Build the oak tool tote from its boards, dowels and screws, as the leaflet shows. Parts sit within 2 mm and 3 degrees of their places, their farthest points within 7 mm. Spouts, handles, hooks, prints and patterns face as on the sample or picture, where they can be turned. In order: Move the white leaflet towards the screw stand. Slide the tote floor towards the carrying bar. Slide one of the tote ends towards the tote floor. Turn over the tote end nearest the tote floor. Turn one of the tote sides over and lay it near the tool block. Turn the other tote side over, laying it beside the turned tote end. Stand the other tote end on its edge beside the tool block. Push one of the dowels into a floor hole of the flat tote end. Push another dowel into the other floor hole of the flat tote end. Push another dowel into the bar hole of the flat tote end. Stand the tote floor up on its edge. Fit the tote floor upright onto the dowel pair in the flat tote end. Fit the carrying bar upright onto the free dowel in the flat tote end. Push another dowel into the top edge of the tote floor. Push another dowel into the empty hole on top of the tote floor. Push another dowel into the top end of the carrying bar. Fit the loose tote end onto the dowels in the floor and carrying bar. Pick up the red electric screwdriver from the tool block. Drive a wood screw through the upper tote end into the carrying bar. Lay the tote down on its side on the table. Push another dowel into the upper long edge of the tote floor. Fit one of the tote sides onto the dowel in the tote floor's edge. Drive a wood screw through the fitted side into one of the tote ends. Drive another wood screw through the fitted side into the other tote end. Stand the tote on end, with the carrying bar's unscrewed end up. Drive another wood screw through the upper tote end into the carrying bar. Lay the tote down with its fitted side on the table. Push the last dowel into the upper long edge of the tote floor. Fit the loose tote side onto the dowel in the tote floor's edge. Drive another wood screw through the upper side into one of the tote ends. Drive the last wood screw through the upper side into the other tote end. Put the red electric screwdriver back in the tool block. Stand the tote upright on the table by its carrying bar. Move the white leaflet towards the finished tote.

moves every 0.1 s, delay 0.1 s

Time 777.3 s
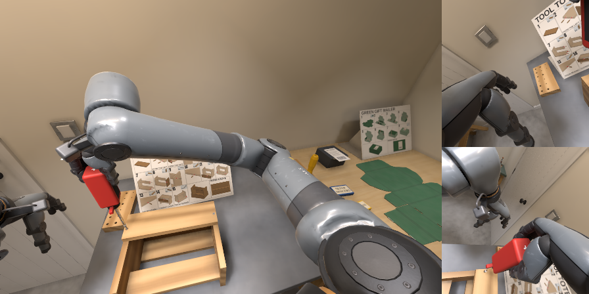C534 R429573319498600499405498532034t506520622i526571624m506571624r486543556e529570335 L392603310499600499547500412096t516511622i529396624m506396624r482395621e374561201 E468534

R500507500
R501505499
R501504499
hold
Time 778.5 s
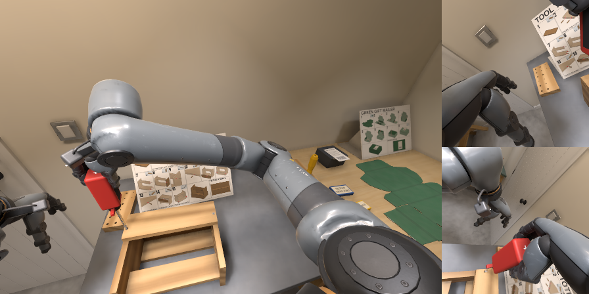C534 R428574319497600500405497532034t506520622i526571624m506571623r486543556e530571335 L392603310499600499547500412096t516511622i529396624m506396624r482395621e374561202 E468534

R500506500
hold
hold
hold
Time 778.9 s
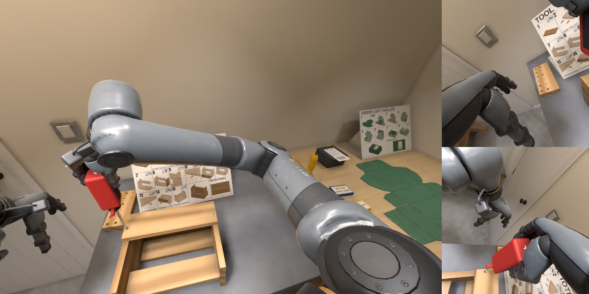C534 R428575319497600500405497532034t506520622i526571624m506571623r486543556e529571335 L392603310499600500547500412096t516511622i529396624m506396624r482395621e374561202 E468534

R500506501
hold
hold
R500507500
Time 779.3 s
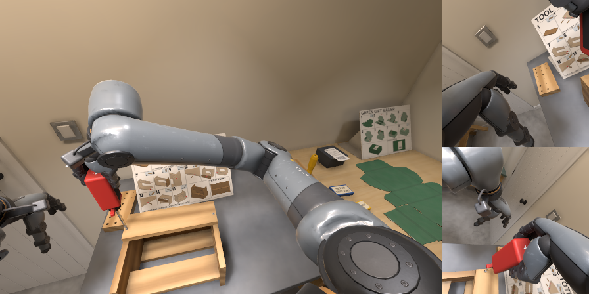C534 R428575319497600500405497532034t506520622i526571624m506571623r486543556e530571335 L392603310499600500547500412096t516511622i529396624m506396624r482395621e374561202 E468534

hold
hold
hold
R500507501
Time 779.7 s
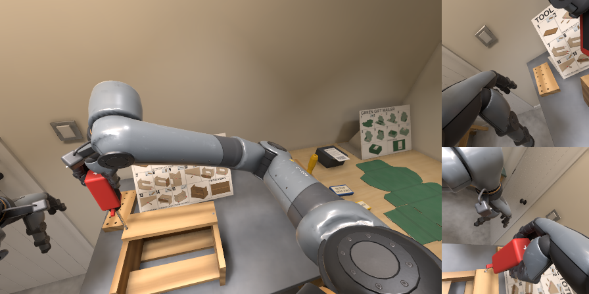C534 R428575319497600500405497532034t506520622i526570624m506571623r486543556e530571335 L392603310499600500547500412096t516511622i529396624m506396624r482395621e374561202 E468534

hold
hold
R500507501
hold
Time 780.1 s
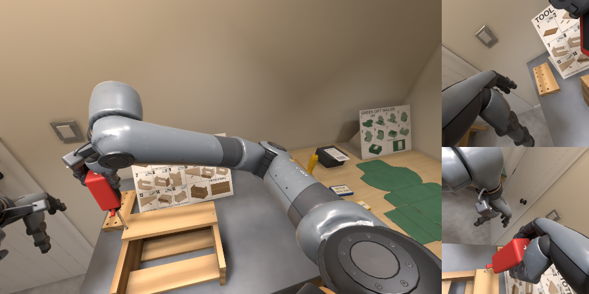C534 R428575319497600500405497532034t506520622i526570624m506571623r486543556e530572335 L392603310499600500547500412096t516511622i529396624m506396624r482395621e374561202 E468534

R500507500
R500508500
hold
hold
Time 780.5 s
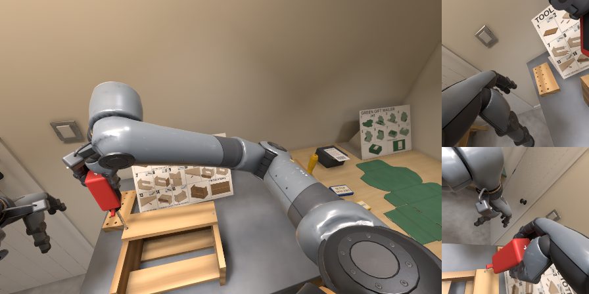C534 R428575319497600500405497532034t506520622i526570624m506571623r486543556e530572335 L392603310499600500547500412096t516511622i529396624m506396624r482395621e374561202 E468534

hold
hold
R500508501
R500510501
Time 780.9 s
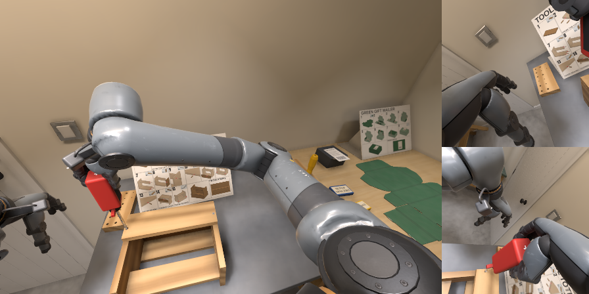C534 R428575319497600500405497532034t506520622i526570624m506571623r486543556e530572335 L392603310499600500547500412096t516511622i529396624m506396624r482395621e374561202 E468534

R500511501t512541486
R500512501
hold
R499512501t514543484m500482493
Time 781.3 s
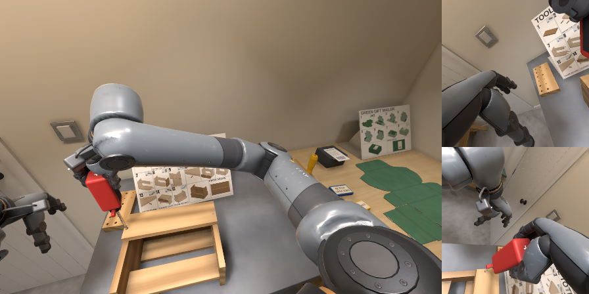C534 R428576319496600500405496532034t506520622i526570624m506571623r486543556e530572336 L392603310499600500547500412096t516511622i529396624m506396624r482395621e373561202 E468534

R499513501
hold
hold
R500513502
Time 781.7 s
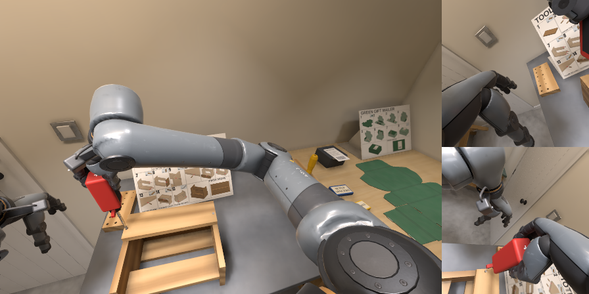C534 R428576319496600500405496531035t506520622i526570624m506571623r486543556e530572336 L392603310499600500547500412096t516511622i529396624m506396624r482395621e373561202 E468534

hold
hold
R499513501
hold
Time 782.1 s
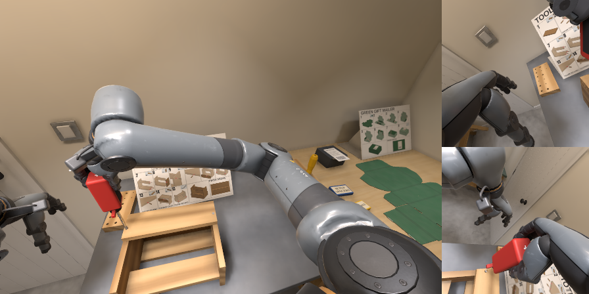C534 R428576319496600500405496531035t506520622i526571624m506571623r486543556e530572336 L392603310499600500547500412096t516511622i529396624m506396624r482395621e373561202 E468534

hold
R499513502
hold
R500513502
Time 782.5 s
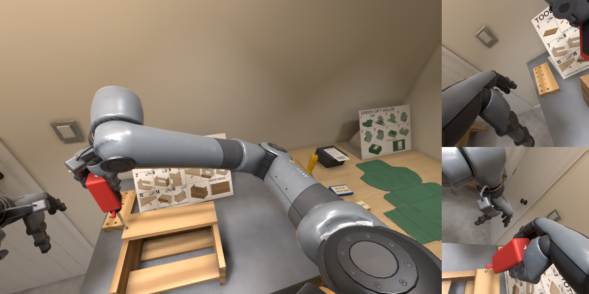C534 R428577319496600500405497531034t506520622i526570624m506571623r486543556e530573336 L392603310499600500547500412096t516511622i529396624m506396624r482395621e373561202 E468534

hold
hold
hold
hold
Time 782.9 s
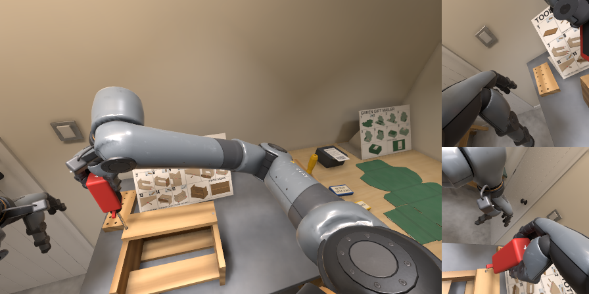C534 R428577319496600500405497531035t506520622i526571624m506571623r486543556e530573336 L392603310499600500547500412096t516511622i529396624m506396624r482395621e373561202 E468534

R499513502
hold
R500513501
hold
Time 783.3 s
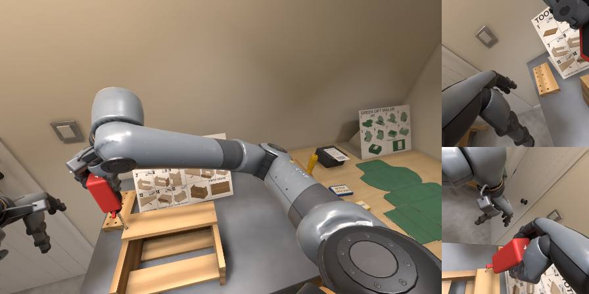C534 R428577319496600500405497531035t506520622i526571624m506571623r486543556e530573336 L392603310499600500547500412096t516511622i529396624m506396624r482395621e373561202 E468534

R500513502
hold
R499513502
R499514502
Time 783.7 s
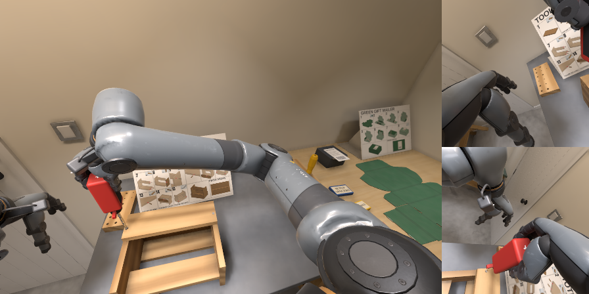C534 R428577319496600500405496531035t506520622i526570624m506571623r486543556e530573335 L392603310499600500547500412096t516511622i529396624m506396624r482395621e373561202 E468534

hold
R500513502
hold
hold
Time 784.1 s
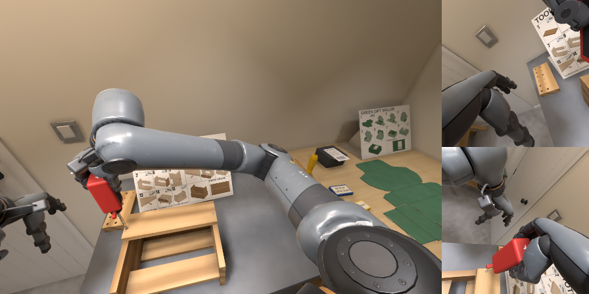C534 R428578319496600500405497531035t506520622i526570624m506571623r486543556e530573336 L392603310499600500547500412096t516511622i529396624m506396624r482395621e373561202 E468534

hold
hold
R499513502
hold
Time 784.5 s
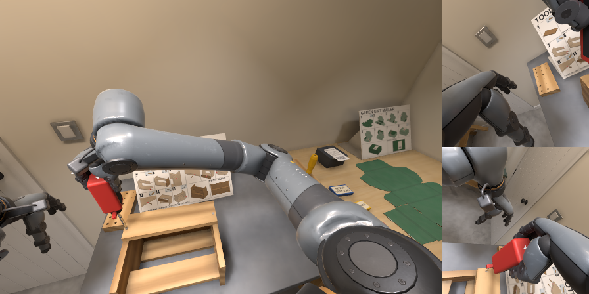C534 R428578319496600500405497531035t506520622i526570624m506571623r486543556e530573335 L392603310499600500547500412096t516511622i529396624m506396624r482395621e373561202 E468534

R500514502
hold
hold
hold
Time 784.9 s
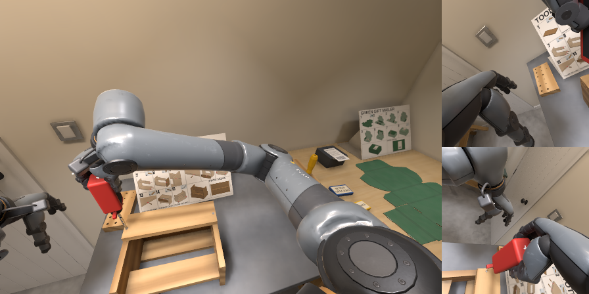C534 R428578319496600500405496531034t506520622i526570624m506571623r486543556e530573336 L392603310499600500547500412096t516511622i529396624m506396624r482395621e373561202 E468534

hold
hold
R499513502
hold
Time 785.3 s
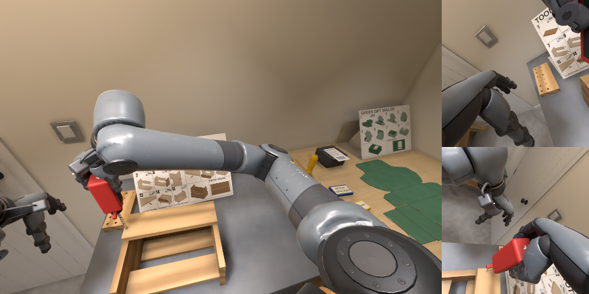C534 R428578319496600500405496531034t506520622i526570624m506571623r486543556e530574335 L392603310499600500547500412096t516511622i529396624m506396624r482395621e373561202 E468534

hold
R500514502
hold
hold
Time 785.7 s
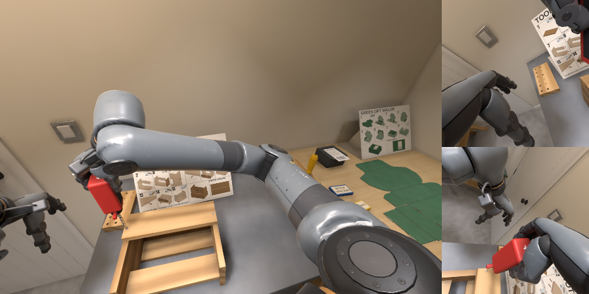C534 R428578319496600500405496531034t506520622i526570624m506571623r486543556e530574335 L392603310499600500547500412096t516511622i529396624m506396624r482395621e373561202 E468534

R499513502
hold
R499514502
hold
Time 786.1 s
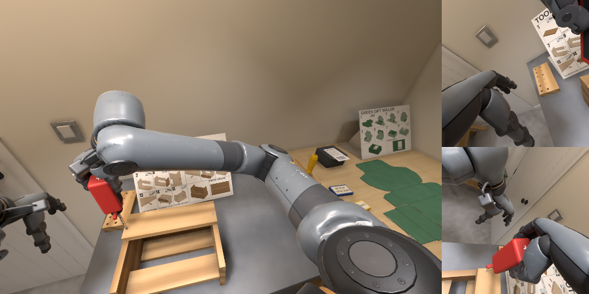C534 R428578319496600500405497531034t506520622i526570624m506571623r486543556e530574335 L392603310499600500547500412096t516511622i529396624m506396624r482395621e373561202 E468534

hold
hold
hold
hold
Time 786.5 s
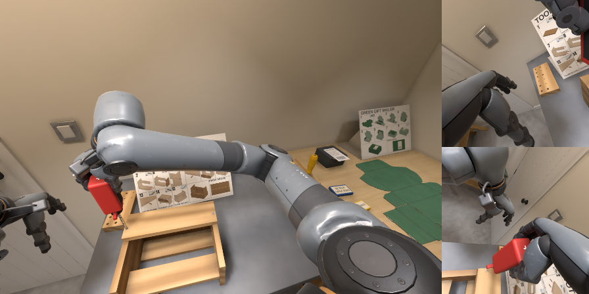C534 R428579319496600500405497531034t506520622i526570624m506571623r486543556e530574335 L392603310499600500547500412096t516511622i529396624m506396624r482395621e373561202 E468534

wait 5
R499514502
hold
hold
hold
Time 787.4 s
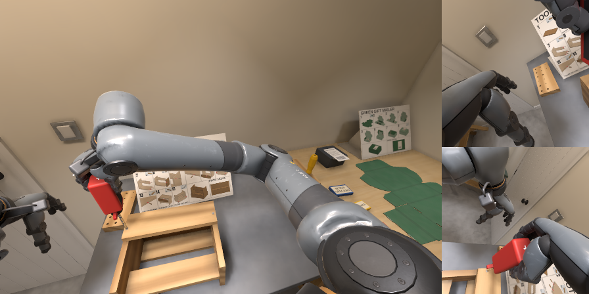C534 R428579319496600500405497530034t506520622i526570624m506571623r486543556e530574335 L392603310499600500547500412096t516511622i529396624m506396624r482395621e373561202 E468534

R499510503
R500506503
R500502502
R500498501
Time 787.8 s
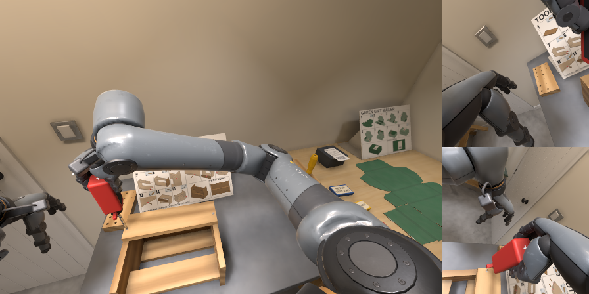C534 R429578319497600500405497531034t506520622i526571624m506571623r486543556e531573335 L392603310499600500547500412096t516511622i529396624m506396624r482395621e374561202 E468534

R500491500
R501486499
R501488499
hold
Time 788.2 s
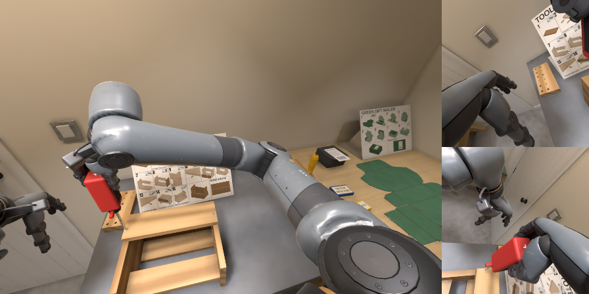C534 R429575318498600499405498532035t509520622i526572625m506572624r486543557e530572335 L392603309499600499547500412096t516511622i529396624m506396624r482395621e374560201 E468534

R500499500t510541484
hold
hold
Rt509541485m500481493
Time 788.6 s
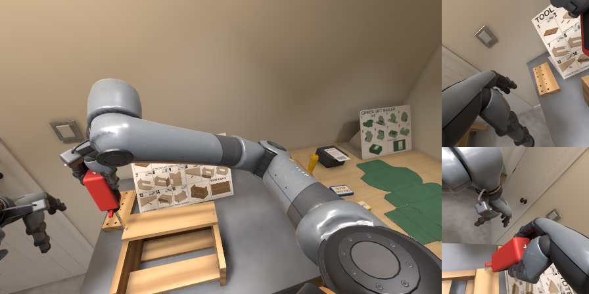C534 R429574318498600499405498532035t509521622i526572625m506572624r486543557e530571335 L392603309499600499547500412096t516511622i529396624m506396624r482395621e374560201 E468534

R504493500
R510483502501501501500
R521479509501504501500
R535482518501509501500
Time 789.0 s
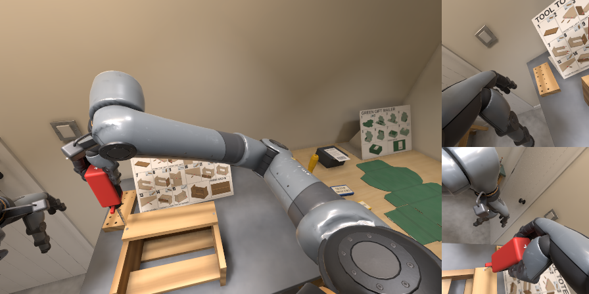C534 R432570319497600500406497533034t509521622i526572625m506572624r486543557e531570335 L392603310499600499547500412096t516511622i529396624m506396624r482395621e374561201 E468534

R545486524500512500500
R548488526500513500500t508541485
R548488527500513500500
R547488527500514499500
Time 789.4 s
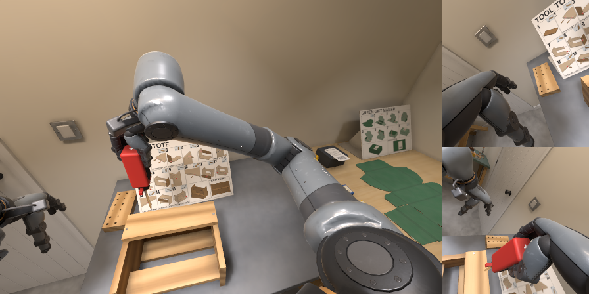C534 R450565330496600501413496549034t508521622i526572625m506572624r486543557e544569336 L392603309499600499547500412096t516511622i529396624m506396624r482395621e374561201 E468534

R546489526500514499500
R546490526500513499500
R548492527500513499500
R548494527500514499500
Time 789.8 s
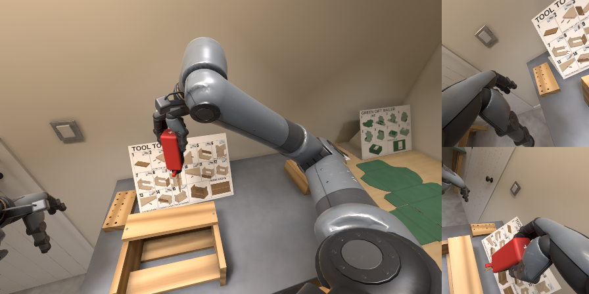C534 R470561341497600501424496565034t507521622i526572625m506572624r486543557e561568333 L392603310499600499547500412096t516511622i529396624m506396624r482395621e374561201 E468534

R548496527500514499500e543492482
R548498527500514499500e545489478
R547498526500514499500e538494478
R547498526500514499500
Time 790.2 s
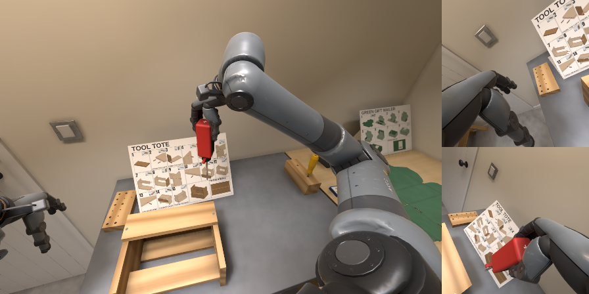C534 R490560353497600502440497580034t507521622i526572625m506572624r486543557e578566325 L392603309499600499547500412096t516511622i529396624m506396624r482395621e374560201 E468534

R547499527500513499500
R547500528500513499500
R547499528500514500500t508540485m500480492
R547499527501514500500
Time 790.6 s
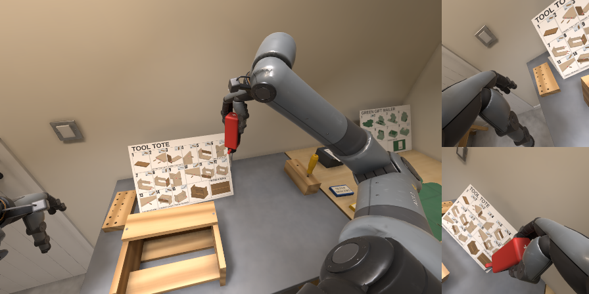C534 R510560365498600502456497590034t507521622i526572625m506572624r486543557e589568317 L392603309499600499547500412096t516511622i529396624m506396624r482395621e374561201 E468534

R548500527501514499500e515502485
R548499527500514499500e515497485
R548498527500514499500e511499488
R547499527500514499500e507501492
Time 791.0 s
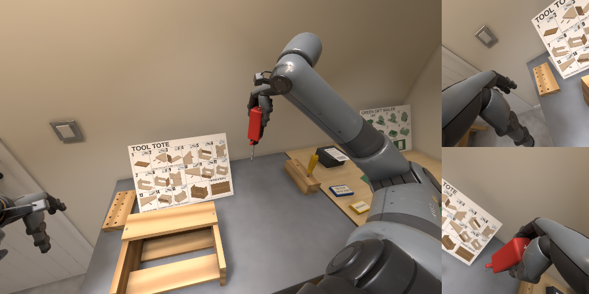C534 R531560376498600502476497597034t507521622i526572625m506572624r486543557e595570311 L392603309499600499547500412096t516511622i529396624m506396624r482395621e374561201 E468534

R547501527500514499500e506503493
R547501527500513499500e505502494
R547505527500513499500e504501495
R546512526500514499500e504504494
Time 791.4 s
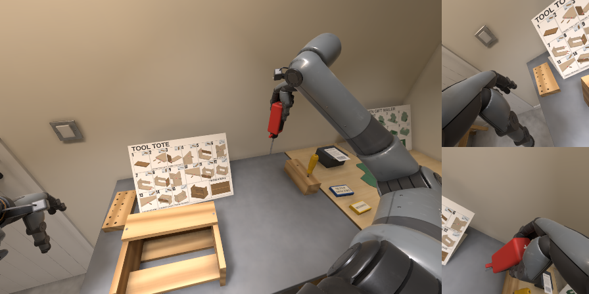C534 R551560388499600502495498600034t507521622i526572625m506572624r486543557e597570308 L392603309499600499547500412096t516511622i529396624m506396624r482395621e374560201 E468534

R544519525501513500500e503506495
R542525524501512500500
R540529523500512499500
R539531523500512499500
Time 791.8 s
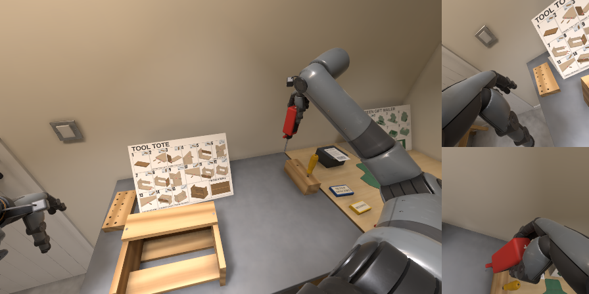C534 R570569399500600503514497599034t507521622i526572625m506572624r486543557e599572305 L392603309499600499547500412096t516511622i529396624m506396624r482395621e374560201 E468534

R538532522501511500500e497513500
R538532522501511500500t507540485m500480491
R537532522500511499500
R537530522500511499500
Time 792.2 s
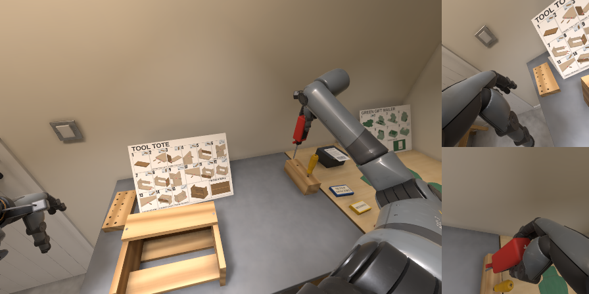C534 R586582408500600502530498595034t506521622i526571625m506572624r486543556e598576305 L392603309499600499547500412096t516511622i529396624m506396624r482395621e374561201 E468534

R533527519501510500500
R526521515501508500500
R516514509500505499500
R505506504
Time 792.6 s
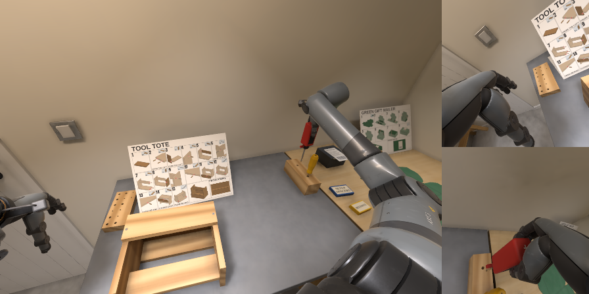C534 R600593416501600502543498590034t506521622i526571625m506571624r486543556e596577307 L392603309499600499547500412096t516511622i529396624m506396624r482395621e374561201 E468534

hold
R498499499501500500500
hold
hold
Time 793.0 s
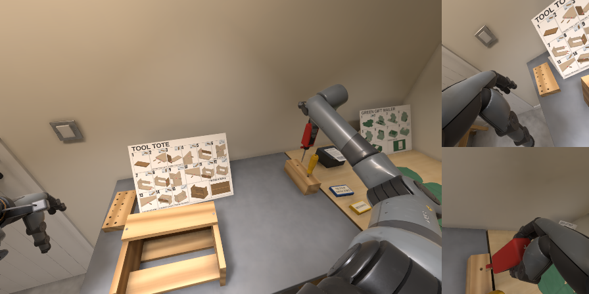C534 R600594416501600503543497590034t506521622i526571625m506571624r486543556e596577307 L392603309499600499547500412096t516511622i529396624m506396624r482395621e374561201 E468534

R498503503500500501500
R496508506500500502500
R495510506500500502500
R496509504
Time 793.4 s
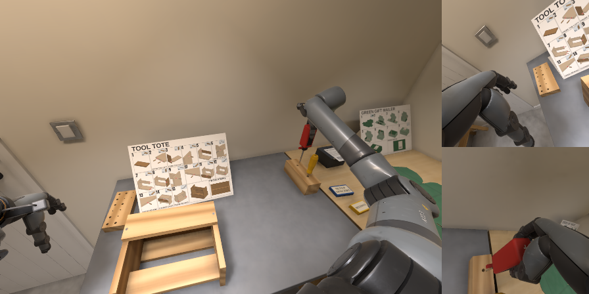C534 R599597418500600503543498590034t506521622i526571625m506571624r486543556e595578308 L392603309499600499547500412096t516511622i529396624m506396624r482395621e374561201 E468534

R498510502
R499511500
R500516499
R500521499
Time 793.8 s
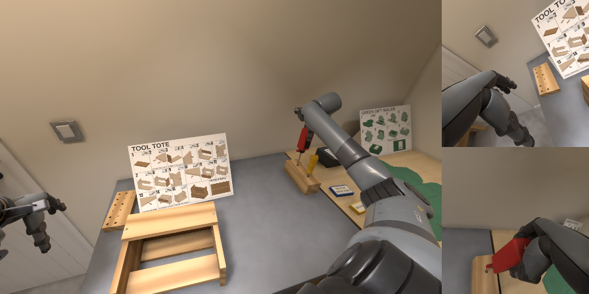C534 R598602419499600503543498590034t506521622i526571625m506571624r486543556e594580309 L392603309499600499547500412096t516511622i529396624m506396624r482395621e374561201 E468534

R500524499
R500524499
R499517499
R499511499
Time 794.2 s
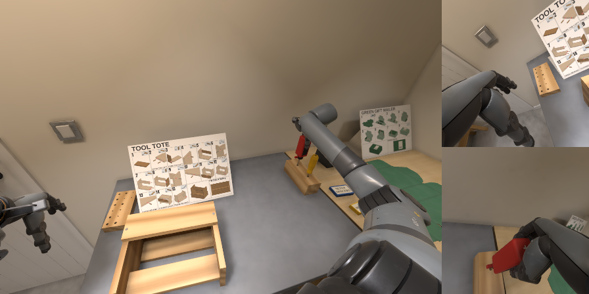C534 R599612419499600503543498590034t505521622i526571625m506572624r486543556e593584307 L392603309499600499547500412096t516511622i529396624m506396624r482395621e374561201 E468534

R499504499
hold
hold
R500501499t507531492i499483496m500484494
Rt502511498i500494499m500494498
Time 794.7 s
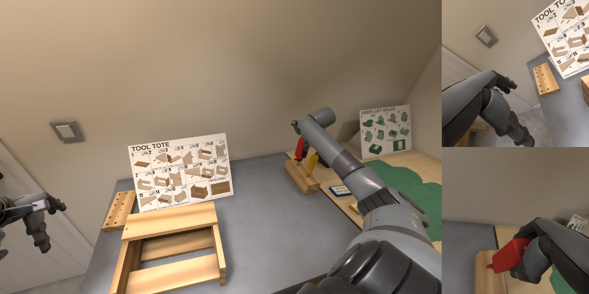C534 R598614419499600503543498590034t505521622i526571625m506572624r486543556e593586306 L392603310499600499547500412096t516511622i529396624m506396624r482395621e374561201 E468534

R499500499t500499500i500501500m500501500r500500501
Ri500501500r500501500
Rt500499500i500501500m500502500
Rt500498500i500502500m500502500
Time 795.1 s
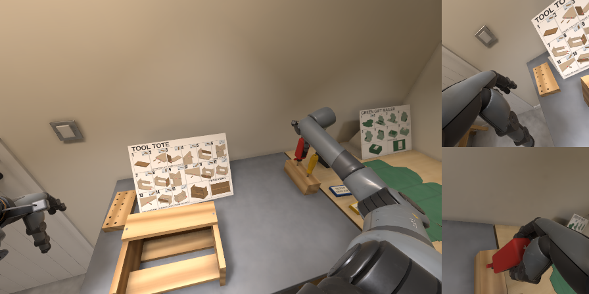C534 R598614419499600503543498590038t505519622i526573625m506573624r486544556e593586306 L392603310499600499547500412096t516511622i529396624m506396624r482395621e374561202 E468534

Rt502494500i500505500m500506500r500499501
Rt507490500i501512499m500513500r500496504
Rt508487501i502516499m500519500r501495507
Rt507492501i501509500m500511500r500499507
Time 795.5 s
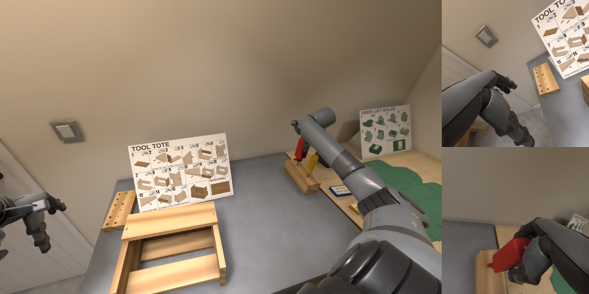C534 R598614419499600503543498590050t508513622i527580625m506580624r487542558e593586307 L392603310499600499547500412096t516511622i529396624m506396624r482395621e374561202 E468534

Rt505496501m500502500r500500506
Ri500499500m500496500
Ri500499500
Rt501501500
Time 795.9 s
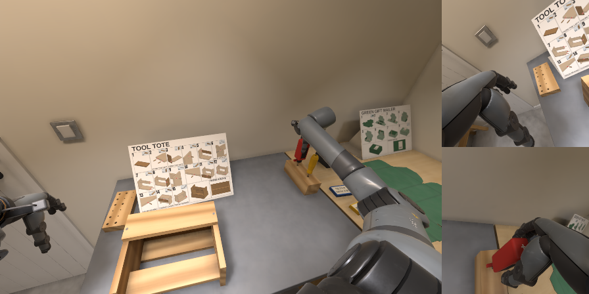C534 R598614419499600503543498590068t516505623i527589625m506590624r487540566e593586306 L392603310499600499547500412096t516511622i529396624m506396624r482395621e374561201 E468534

hold
hold
R500489500
R500476500e503488503
R500465500e504482505
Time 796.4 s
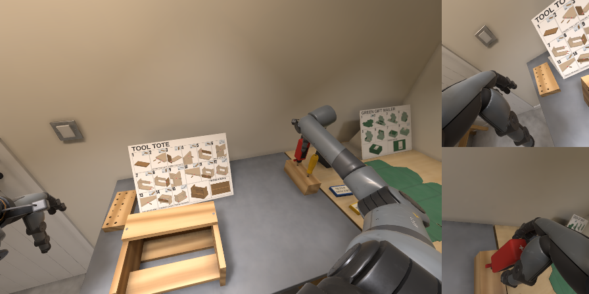C534 R598611419499600503543498590066t516506623i527588625m506588624r487540566e593585307 L392603309499600499547500412096t516511622i529396624m506396624r482395621e374561201 E468534

R500461500
R500459500
R500461500
R500469500
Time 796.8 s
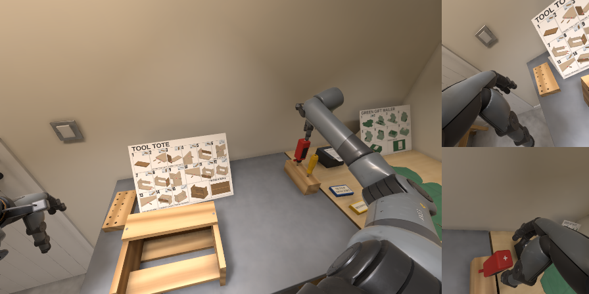C534 R599595419499600503543498590066t516506623i527588625m506588624r487540566e594578309 L392603310499600499547500412096t516511622i529396624m506396624r482395621e374561202 E468534

R500477500
R501487500
hold
hold
